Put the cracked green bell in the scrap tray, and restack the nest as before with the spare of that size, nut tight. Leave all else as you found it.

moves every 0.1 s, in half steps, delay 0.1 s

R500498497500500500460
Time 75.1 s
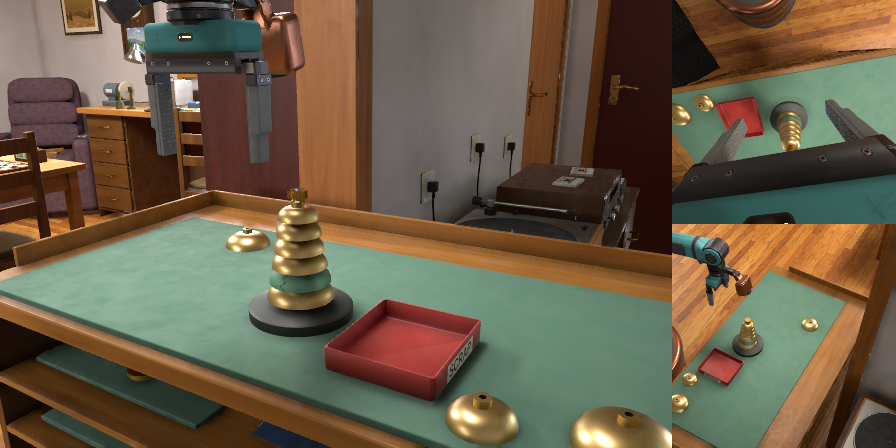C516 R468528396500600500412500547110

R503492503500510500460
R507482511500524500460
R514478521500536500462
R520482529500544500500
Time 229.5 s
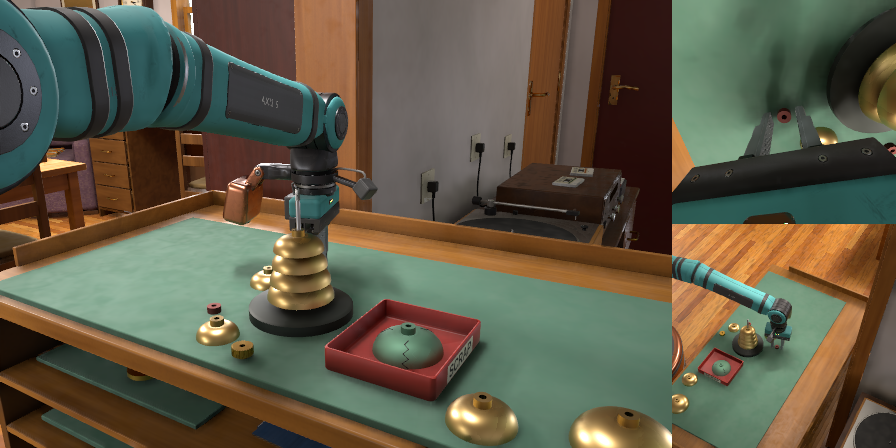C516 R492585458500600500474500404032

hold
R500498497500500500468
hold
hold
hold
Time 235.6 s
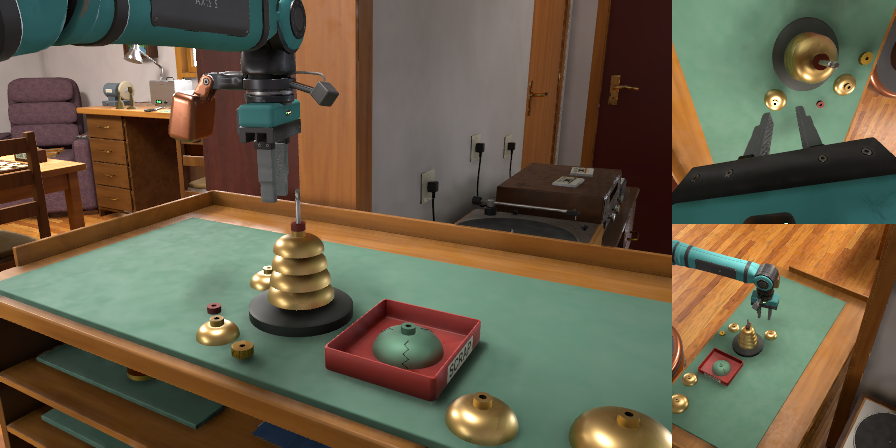C516 R477555447500600500473500404033

R483604530
R490580515
R495554506
R499530502
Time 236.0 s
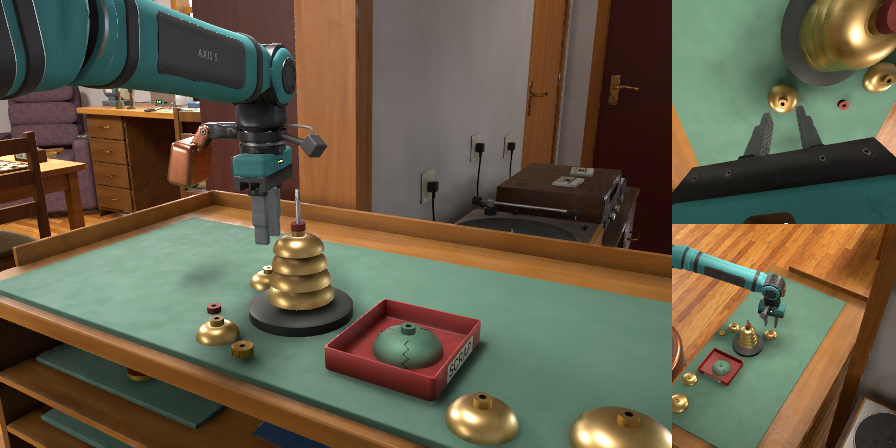C516 R474571452500600500473500404033

R500514500
R501506498
hold
hold
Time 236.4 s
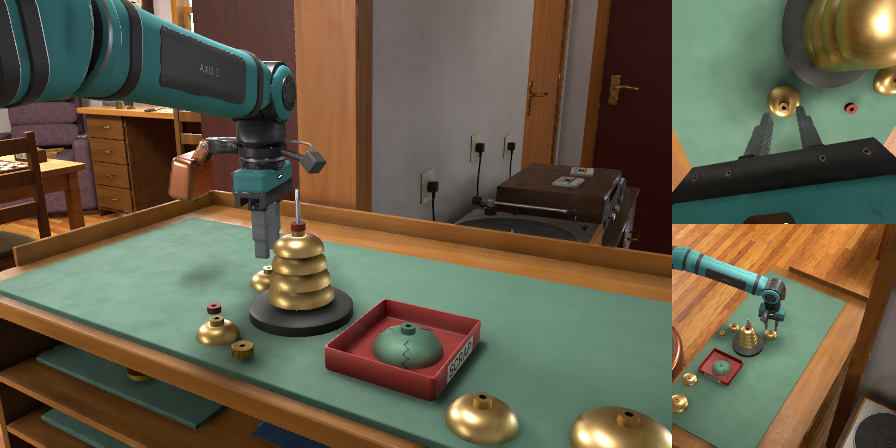C516 R474574452500600500474500404033

hold
R500512497
R500528497
R500538497
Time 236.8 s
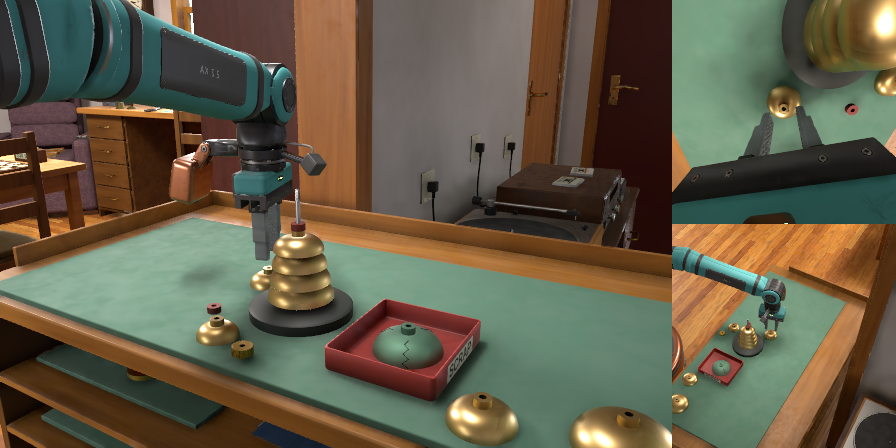C516 R474576452500600500474500404033

R500536497
R500524497
R500512497
hold
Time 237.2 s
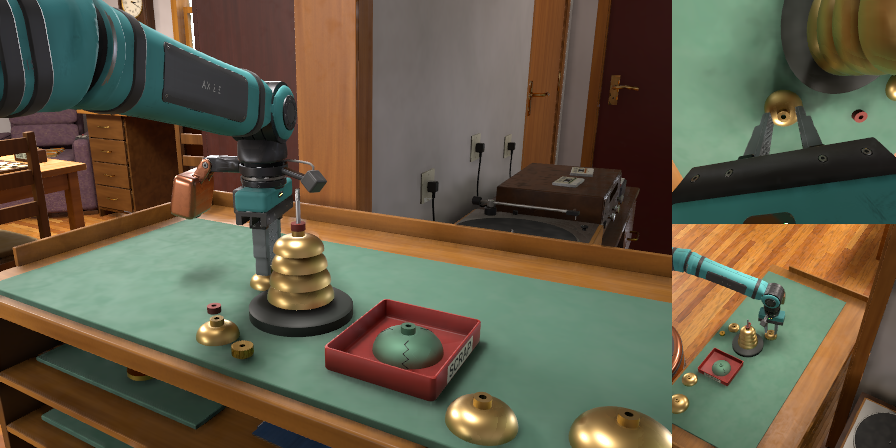C516 R474581452500600500474500404033

hold
hold
R501498498500500500467
hold
hold
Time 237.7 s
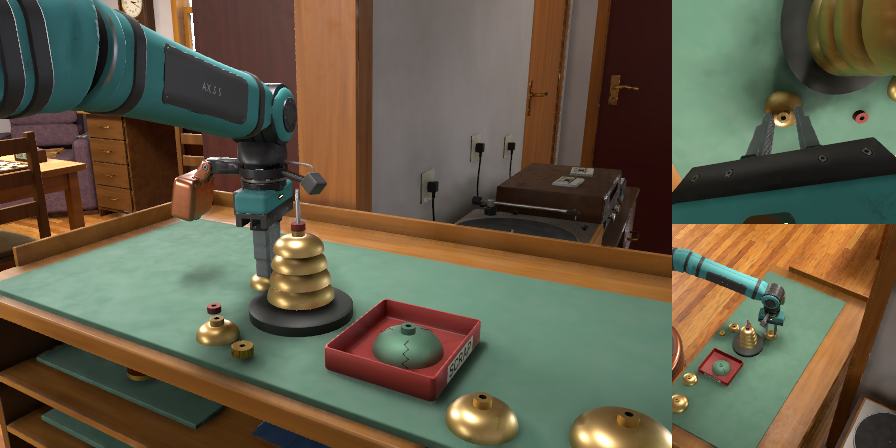C516 R474581452500600500474500404015

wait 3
R498488499
R500474497
R500442497
R502412494
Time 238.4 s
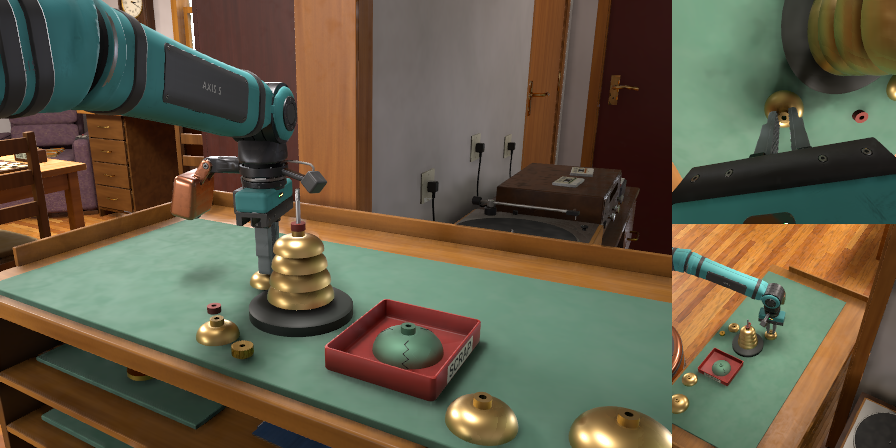C516 R474579452500600500474500404015

R503386490
R508370484
R513364474
R518364465
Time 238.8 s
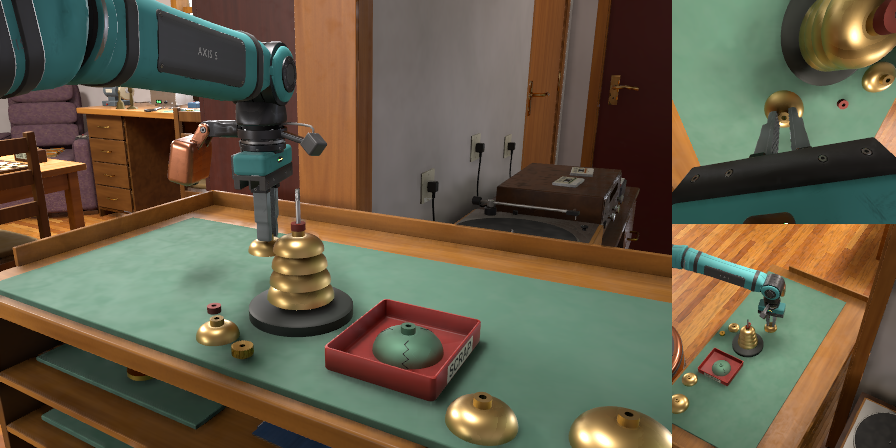C516 R475562451500600500474500404015

R525370451
R530380437
R539398421
R545418410
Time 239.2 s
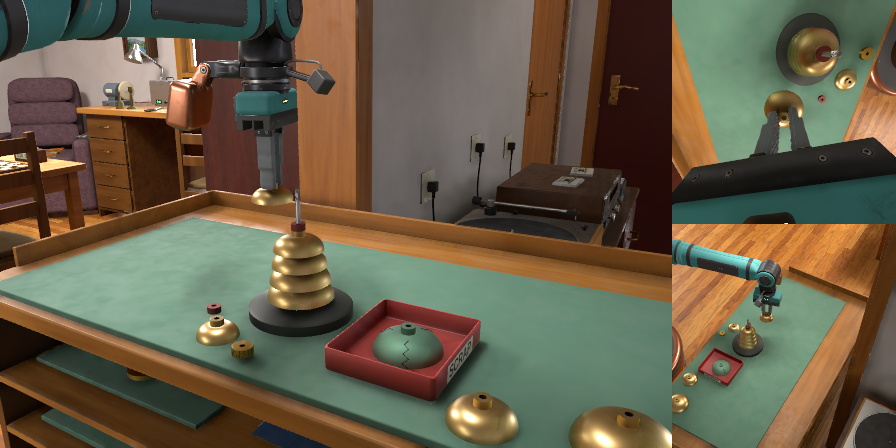C516 R479542443500600500474500404015

R547446407
R542474413
R532496436
R520508457
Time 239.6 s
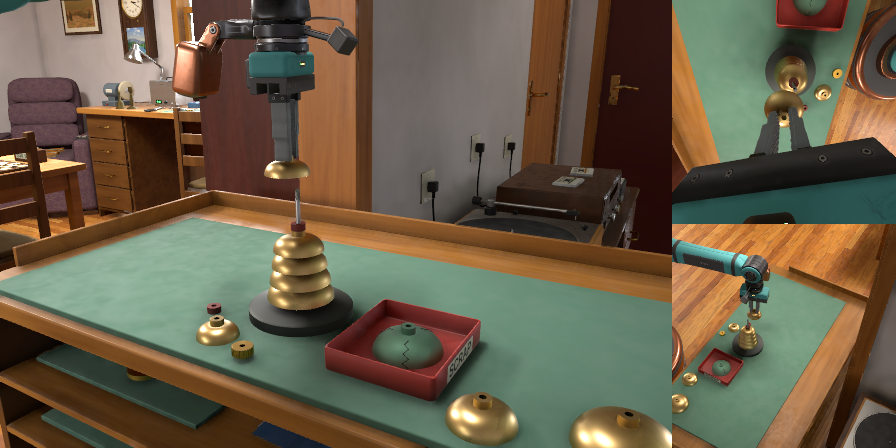C516 R486535430500600500474500404015

R510508478
R504506488
hold
hold
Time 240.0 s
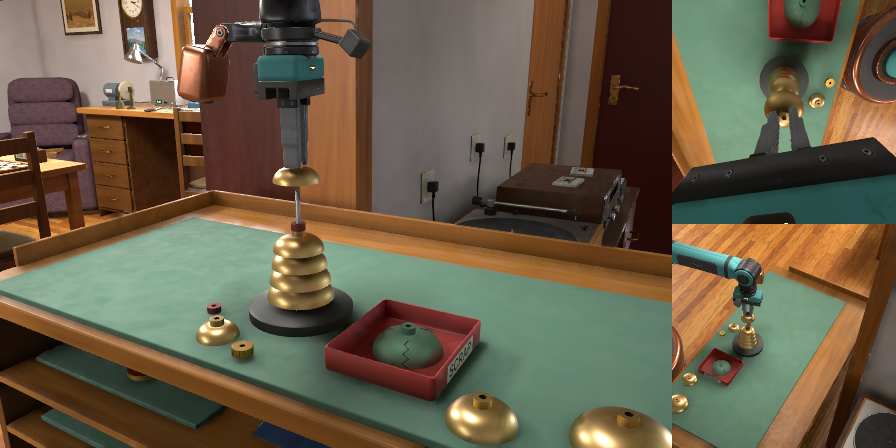C516 R488536426500600500474500404015

hold
R500514497
R498532499
R498552499
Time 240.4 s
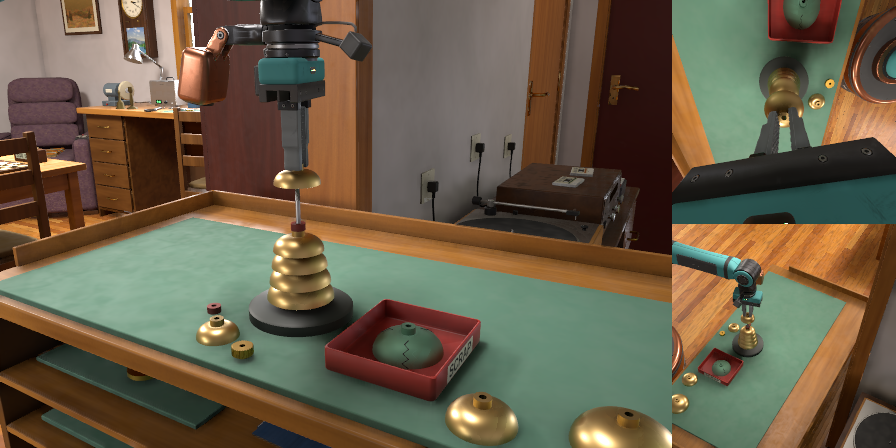C516 R488538426500600500474500404015

R498562499
R498564496
R500562497
R500550497
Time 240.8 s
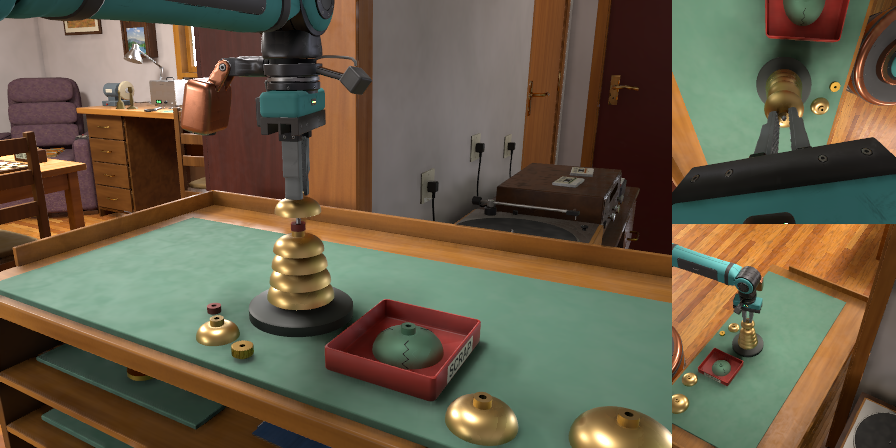C516 R488548426500600500474500404015

R498538499
R498522499
hold
hold
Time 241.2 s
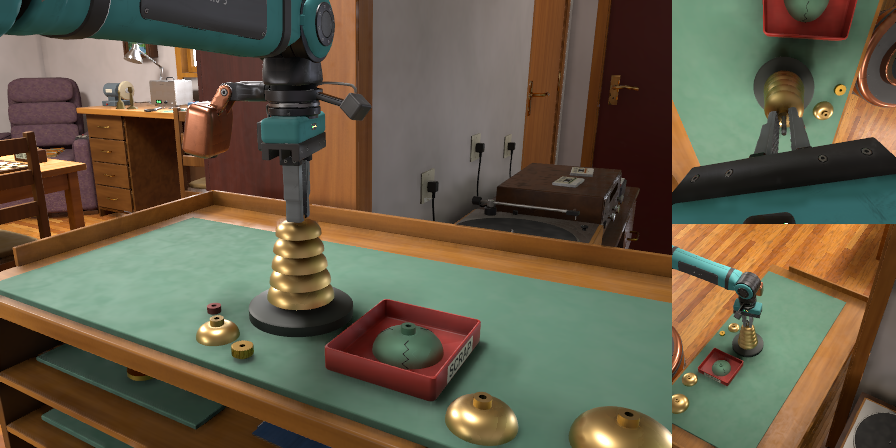C516 R488553426500600500474500404015

hold
R500500497500500500517
hold
hold
hold
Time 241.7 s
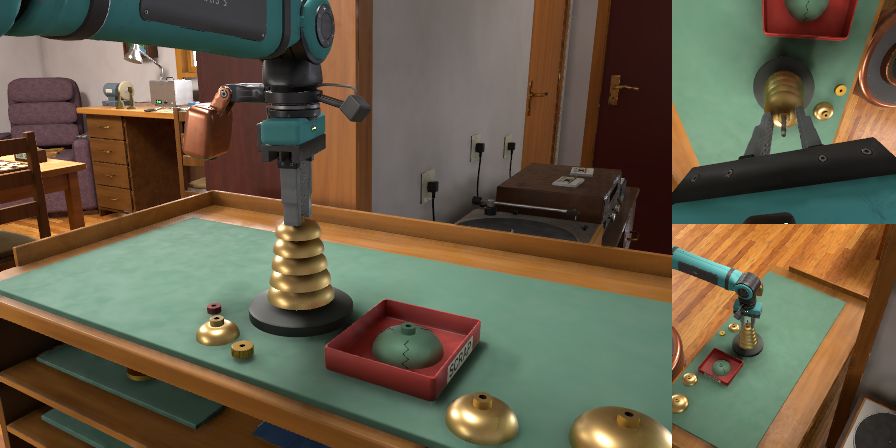C516 R488554426500600500474500404032

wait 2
R498478499
R498458499
R498436499
R497428497
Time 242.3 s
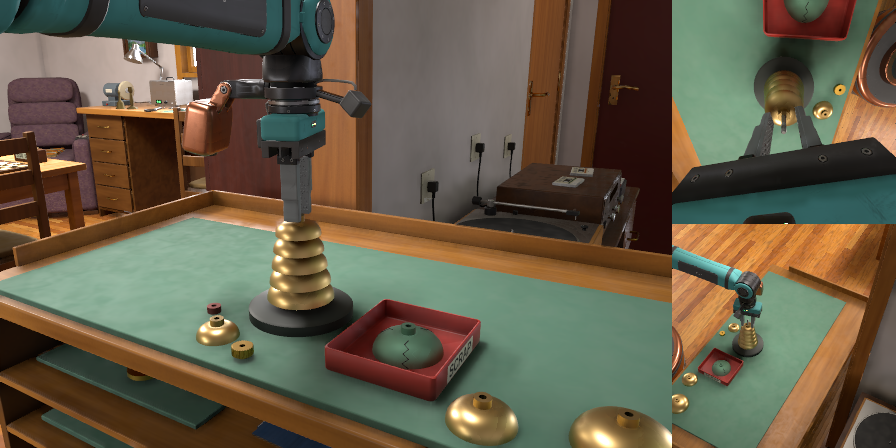C516 R488550426500600500474500404032

R483444499500502500500
R464470499500506500500
R440512501500512500500
R421548503500516500500
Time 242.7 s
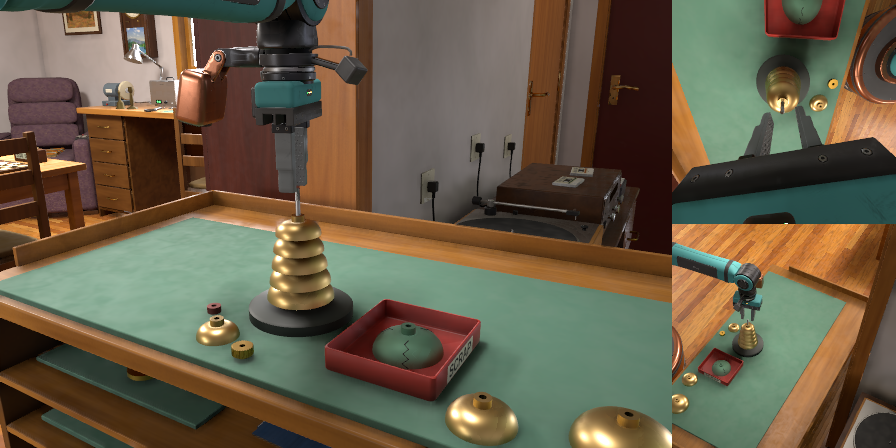C516 R485543426500600500472500404032

R411578502500520500500
R407594504500522500500
R409602504502522501500
R413604502502522501500
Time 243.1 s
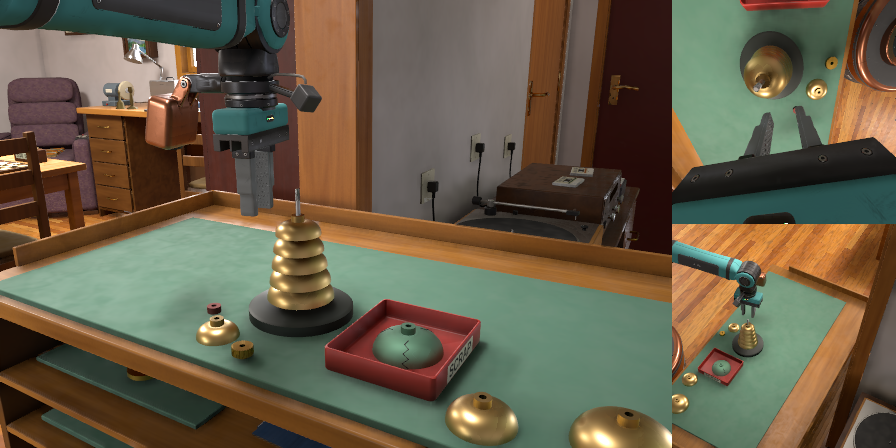C516 R471555427500600500462500408032

R428600500502520501500
R443590500500518500500
R462568500
R477548500502508501500
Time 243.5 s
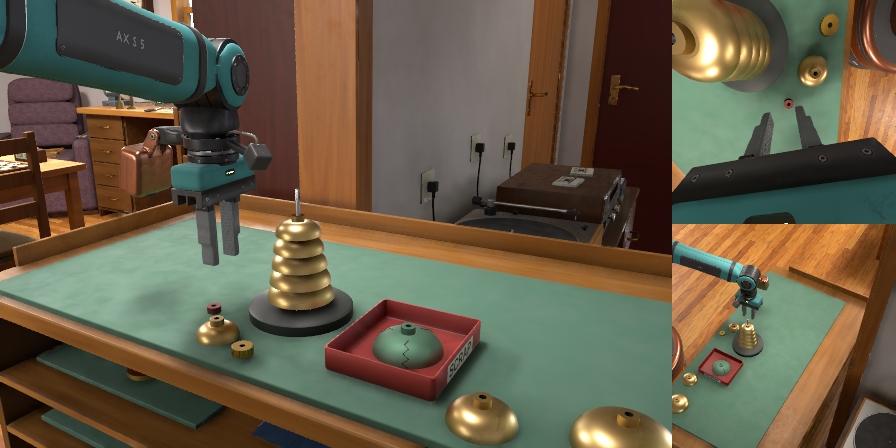C516 R460570428501600500452500412032

R488526498502504501500
R494512498
R498504499
hold
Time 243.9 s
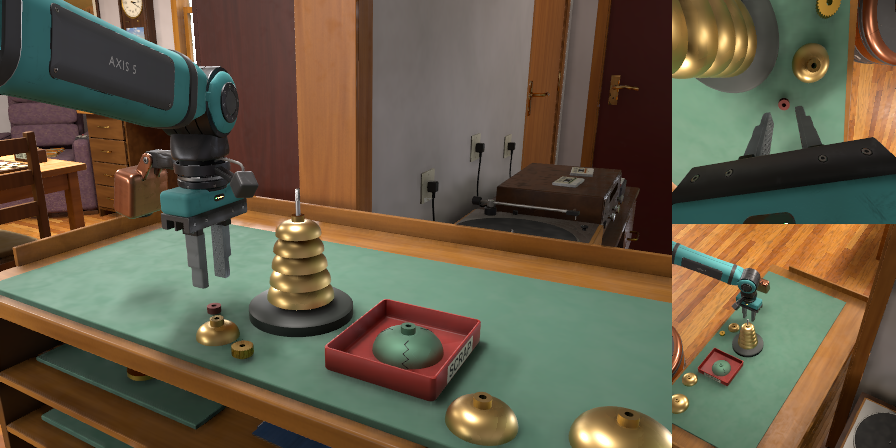C516 R458575428500600500450500414032

hold
hold
R501518496
R501538496
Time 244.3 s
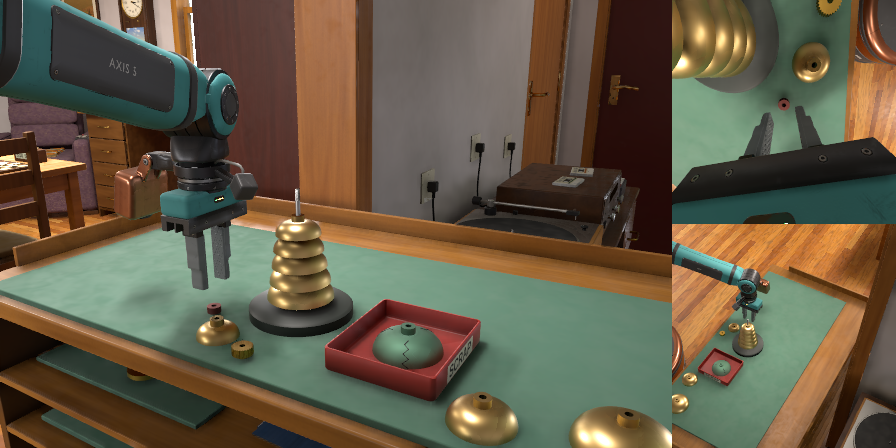C516 R458576428500600500450500414032

R500554497
R501552498
R501538498
hold
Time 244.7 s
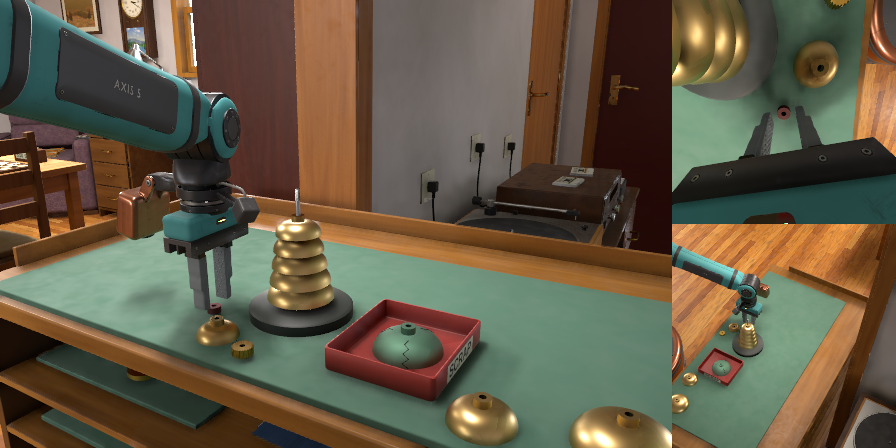C516 R458584428500600500450500414032

hold
hold
hold
R500498497500500500468
hold
